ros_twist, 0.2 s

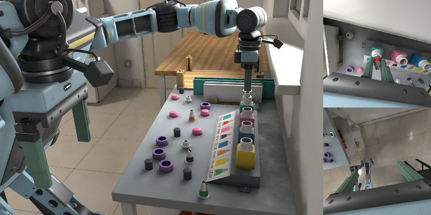R 340 -314 271, 0 0 -100, 0 -100 0, 110. L 616 334 148, 0 -1 -100, -2 -100 1, 20. Base. Camera 581 -666 515, -23 88 -41, 97 23 -5

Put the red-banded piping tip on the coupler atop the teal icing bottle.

right_twist: {linear: {x: 0.000, y: 0.000, z: 0.000}, angular: {x: 0.00, y: 0.00, z: 0.00}}
right_gripper: {position: 0.110}
left_twist: {linear: {x: 0.001, y: -0.001, z: -0.019}, angular: {x: 0.00, y: 0.00, z: 0.00}}
left_gripper: {position: 0.013}
cmd_vel: {linear: {x: 0.000, y: 0.000}, angular: {z: 0.00}}
